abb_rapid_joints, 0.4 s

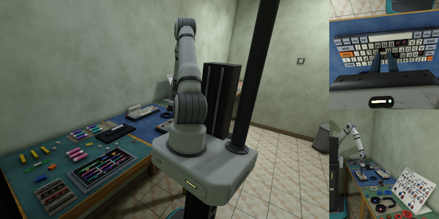R joints 133 39 113 0 28 129, -271 -354 69, 1 1 -100, 99 14 1, 17. Torso joints 592. Base. Camera 529 336 523, -66 -66 -36, -71 70 3
MoveAbsJ [133.1,38.6,113.4,0.2,28.5,128.7], vmax, fine, tool0;
g_MoveTo 16.8;
Set_torso [592.1];
Set_base [0.0,0.0,0.0];

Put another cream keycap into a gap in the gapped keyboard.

MoveAbsJ [133.3,39.7,112.9,0.3,27.6,128.9], vmax, fine, tool0;
g_MoveTo 8.5;
Set_base [0.1,0.0,0.0];
